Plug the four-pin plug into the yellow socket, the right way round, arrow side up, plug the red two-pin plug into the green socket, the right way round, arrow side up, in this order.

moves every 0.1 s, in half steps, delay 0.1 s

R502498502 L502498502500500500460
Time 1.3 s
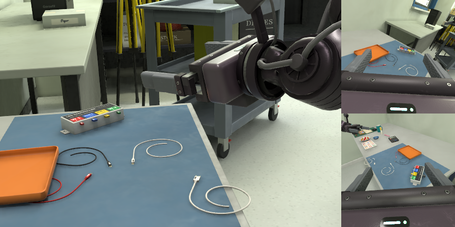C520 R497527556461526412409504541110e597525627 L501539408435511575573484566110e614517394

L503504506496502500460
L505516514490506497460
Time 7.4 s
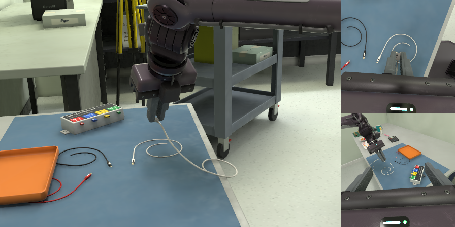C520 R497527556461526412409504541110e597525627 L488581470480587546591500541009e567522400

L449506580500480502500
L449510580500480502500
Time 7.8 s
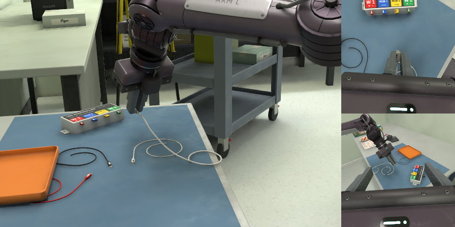C520 R497527556461526412409504541110e597525627 L476583488473587542584500555009e556529414

L458536565500482500500
L463540553500486502500
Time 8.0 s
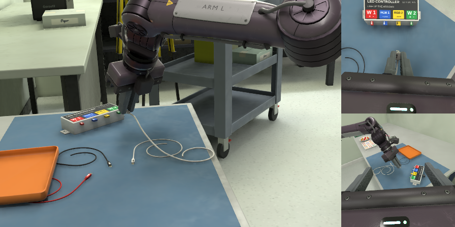C520 R497527556461526412409504541110e597525627 L470587497470587540579499561009e551531421

L470534542500492502500
L475522532502494502500
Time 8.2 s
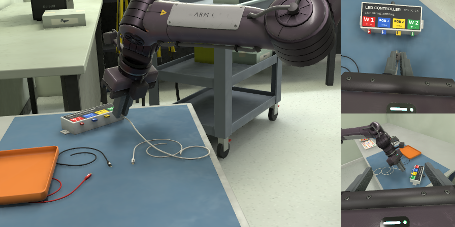C520 R497527556461526412409504541110e597525627 L467591502468587538577500564009e548532427

L482510521
L489504511
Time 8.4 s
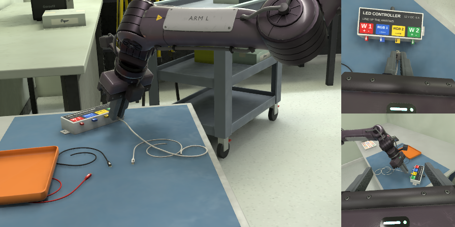C520 R497527556461526412409504541110e597525627 L464593506467587538575500566009e546532431

hold
hold
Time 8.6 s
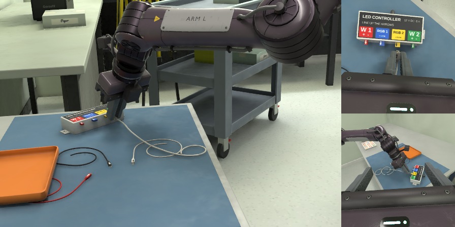C520 R497527556461526412409504541110e597525627 L463594507467587538575500566009e545532433

L502498498
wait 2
L498498498
